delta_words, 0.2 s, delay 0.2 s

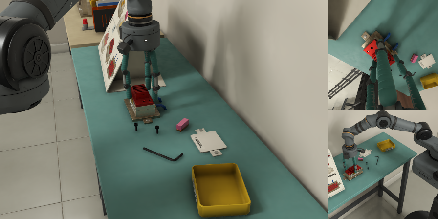R -70 496 993, 0 100 -1, 96 0 28, 71. Base. Camera 550, -1 49 87, 100 2 0

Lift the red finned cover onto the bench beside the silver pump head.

R left 21 up 26 near 6 tipaway 0 close 7 B500500500
